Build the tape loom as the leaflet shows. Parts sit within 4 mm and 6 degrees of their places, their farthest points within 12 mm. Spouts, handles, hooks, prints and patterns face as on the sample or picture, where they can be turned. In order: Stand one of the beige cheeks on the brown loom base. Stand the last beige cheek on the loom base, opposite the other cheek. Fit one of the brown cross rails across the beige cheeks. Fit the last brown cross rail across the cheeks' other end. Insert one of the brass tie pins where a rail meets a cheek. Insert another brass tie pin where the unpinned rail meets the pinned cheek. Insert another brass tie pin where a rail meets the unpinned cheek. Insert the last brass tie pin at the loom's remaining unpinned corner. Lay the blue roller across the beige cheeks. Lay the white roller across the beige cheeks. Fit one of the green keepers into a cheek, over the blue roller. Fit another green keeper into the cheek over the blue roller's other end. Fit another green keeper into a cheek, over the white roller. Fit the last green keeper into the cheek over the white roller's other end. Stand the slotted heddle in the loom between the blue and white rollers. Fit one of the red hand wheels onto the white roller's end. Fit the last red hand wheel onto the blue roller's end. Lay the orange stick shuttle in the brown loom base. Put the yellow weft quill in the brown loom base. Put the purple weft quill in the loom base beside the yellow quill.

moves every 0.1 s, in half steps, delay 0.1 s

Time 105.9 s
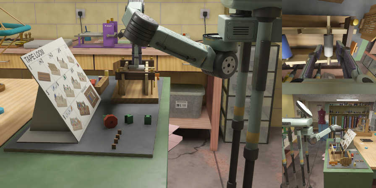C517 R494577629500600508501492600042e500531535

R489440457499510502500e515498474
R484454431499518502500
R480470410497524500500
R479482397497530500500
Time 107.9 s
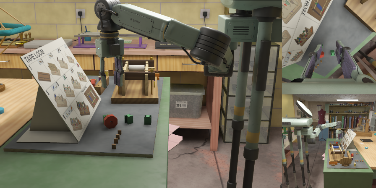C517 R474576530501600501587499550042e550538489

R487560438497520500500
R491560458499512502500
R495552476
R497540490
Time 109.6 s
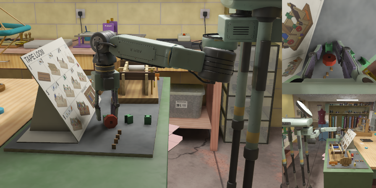C517 R471600517500600500592500539042e554550484

hold
R500500500500502500469
hold
hold
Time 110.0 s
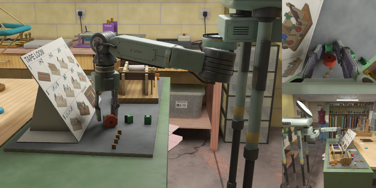C517 R471600517500600500592500538039e554550484

hold
hold
hold
hold
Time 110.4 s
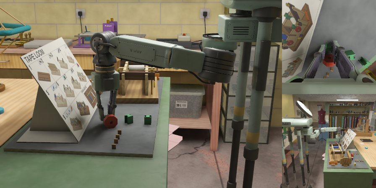C517 R471600517500600500593500538020e554550484

hold
hold
hold
R500496500
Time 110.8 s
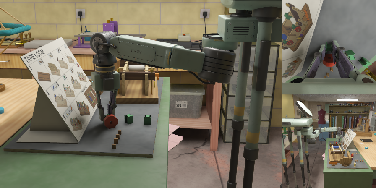C517 R471600517500600500593500538019e554550484

R500484500
R502468501
R502446511500502500500
R504426528501504498500
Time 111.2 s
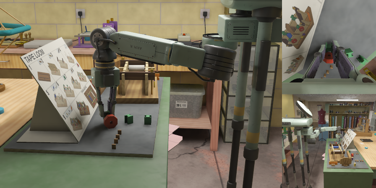C517 R471595517499600500593501538019e554549484

R508420553500510497500
R511424576498514499500
R513438590500516500500
R515444601500518500500
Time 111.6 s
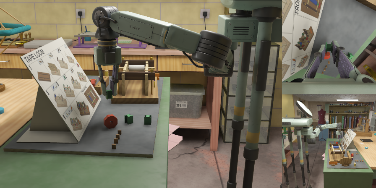C517 R473579530500600499595500530019e551540488

R515454601501516498500
R516458606501516498500
R514464605503516500500
R516466606502518501500
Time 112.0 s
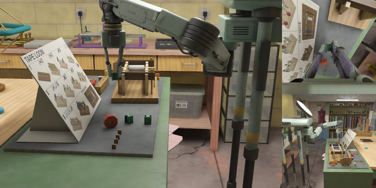C517 R476569552500600499598500518019e542532494

R516468606500516500500
R517470608500516500500
R516476609501516498500
R514486605503516500500e441488553
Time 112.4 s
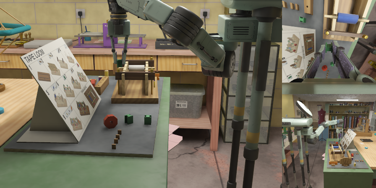C517 R479562575500600499600500506019e532525503

R512504591503512500500e437510545
R509520574502508501500e448516536
R507532545
R504534518
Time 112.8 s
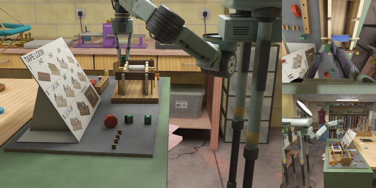C517 R482564593500600499600500498019e519525513

R502526504
R499516502
hold
R500502500
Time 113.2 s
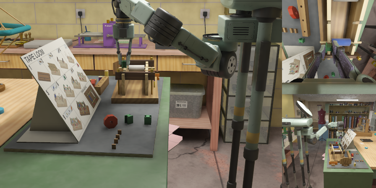C517 R482569595500600500600500498019e518527514

hold
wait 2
R500504497
R500510497
R500512500
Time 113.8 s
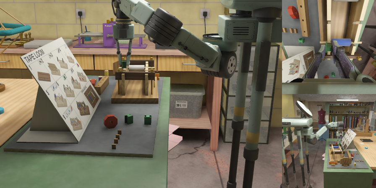C517 R482569595500600500600500498019e518527514

R500512500
R500514500
R500514500
R500514500
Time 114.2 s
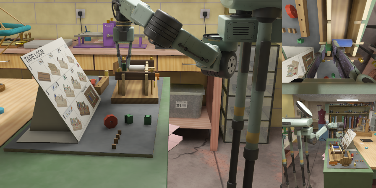C517 R482572594500600500600500498019e517528513

R500516500
R500520500
R500522500
R500524500
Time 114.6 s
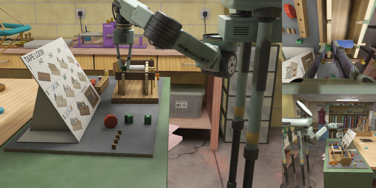C517 R482574595499600500600501498019e517529513

R500520500
R500514500
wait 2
R500508500
R500502500500500500513
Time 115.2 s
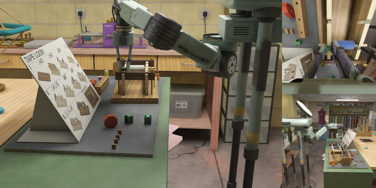C517 R482576595499600500600501498019e517530512

hold
hold
R501498498
R500496500
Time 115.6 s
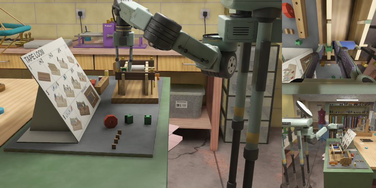C517 R482576595499600500600501498032e517530512

R500486500
R500472497
R501456488500504500500
R502448474500508500500
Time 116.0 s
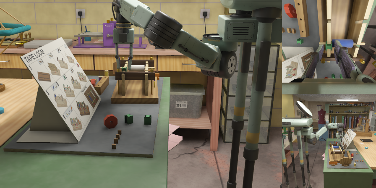C517 R482572594499600500600501498032e517529512

R506462442500516500500
R508482412500526500500
R510502396500534500500e553542435
R511512391498536499510e571528435
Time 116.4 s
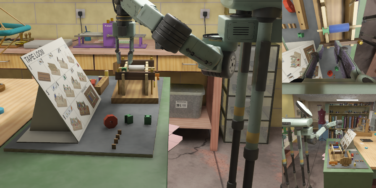C517 R483565580499600501599501483032e524531506

R511522391498536499500e586514442
R511526391498536499500e590510450
R510530390498538499500e592510456
R508528392498538499500e591506465
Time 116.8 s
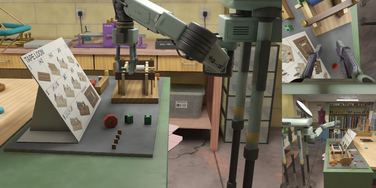C517 R486570557499600501591501458042e541536493

R511532391498538499500e585514469
R510534396500536500500e578516476
R510540400500536500500e573512482
R509546404497536500500e570502490
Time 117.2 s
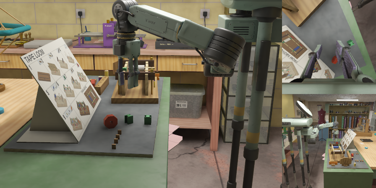C517 R488577534500600501576501435042e559539486

R508552419497530500500e554512491
R507554438497520500500
R503548465500510500500
R501538486
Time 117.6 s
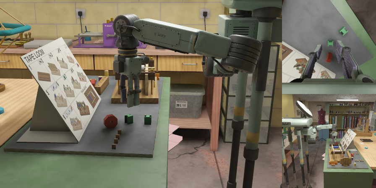C517 R490588518500600500562500422042e571542484

R501526496
R500516497
R500506500
hold
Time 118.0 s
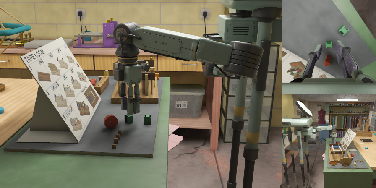C517 R490593517500600501562500421042e572546483

hold
hold
R500508500
R500518500499500502500
R500526500
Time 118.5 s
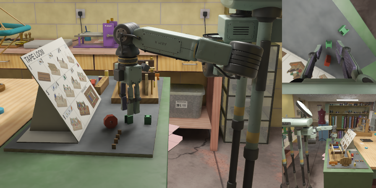C517 R490594517500600500562500421042e572547483

R500526500
R500522500
R500516500
hold
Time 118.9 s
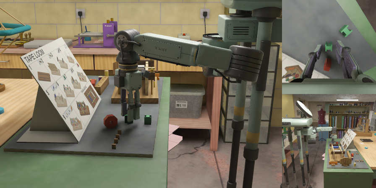C517 R490599517500600500562500421042e572549482

R500502500
R500500500498500499468
hold
hold
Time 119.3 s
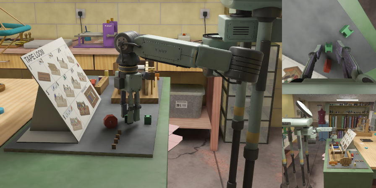C517 R490600517500600500562500421042e572550482

hold
hold
hold
hold
